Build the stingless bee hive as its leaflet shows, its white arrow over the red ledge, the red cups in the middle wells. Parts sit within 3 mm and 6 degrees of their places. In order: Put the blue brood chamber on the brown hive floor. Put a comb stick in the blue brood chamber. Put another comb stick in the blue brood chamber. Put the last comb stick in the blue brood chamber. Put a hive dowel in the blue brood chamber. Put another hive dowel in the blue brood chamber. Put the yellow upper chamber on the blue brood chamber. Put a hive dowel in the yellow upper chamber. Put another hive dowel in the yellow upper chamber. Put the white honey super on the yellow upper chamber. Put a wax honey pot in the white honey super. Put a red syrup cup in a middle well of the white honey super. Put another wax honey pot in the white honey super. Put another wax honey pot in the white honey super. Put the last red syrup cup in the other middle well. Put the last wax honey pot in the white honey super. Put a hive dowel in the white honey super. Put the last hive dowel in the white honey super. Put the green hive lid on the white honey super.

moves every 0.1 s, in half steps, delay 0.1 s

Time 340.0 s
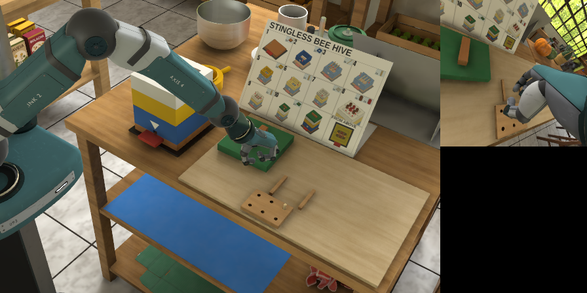C541 R536738498500600500596500527008t517531606i518564608m507543574e447629468

R558538435501514498500
R549534444500510500500
R538532454500508500500
R529528467501506498500
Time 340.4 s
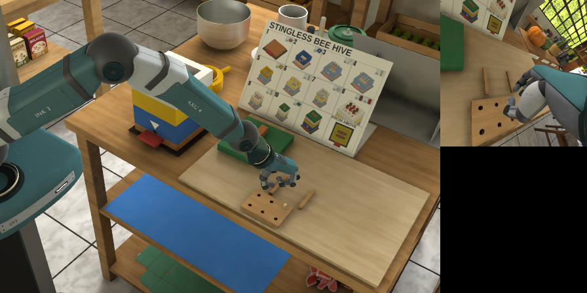C541 R548746486499600500598501519008t517531606i518564608m507543574e454638464

R518524477
R508516488
R503506495500500500500
hold
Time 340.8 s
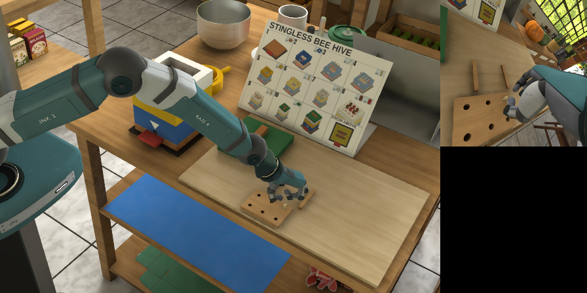C541 R551750483500600500599500516008t517531606i518564608m507543574e457641463

hold
R500500500
R500508500
R501520503
R501526503
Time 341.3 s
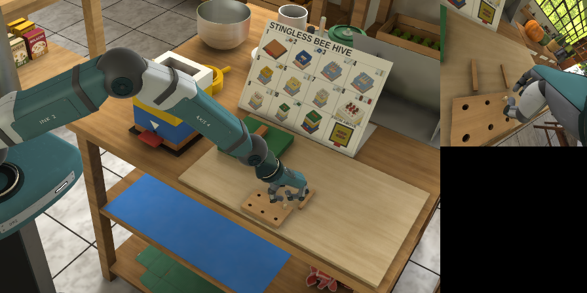C541 R551751482500600500599500516008t517531606i518564608m507543574e457642463

R502526501
R500518500
R498510499
hold
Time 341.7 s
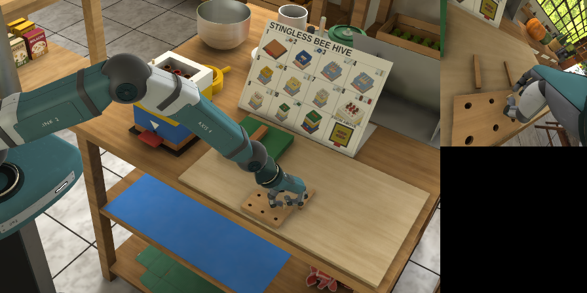C541 R552756483500600500599500516008t517531606i518564608m507543574e458645463

hold
Rt500505500i500495500
hold
Ri500495500
Ri500495500
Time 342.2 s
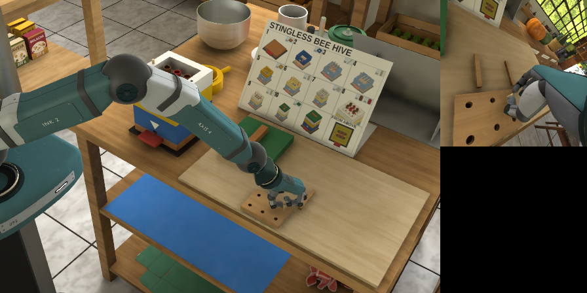C541 R552756483500600500599500516002t517535606i518560608m507543574e458645463

Ri501495500
Rt500496501i501495500
Rt500496500i501495499
Rt500500499i500499499
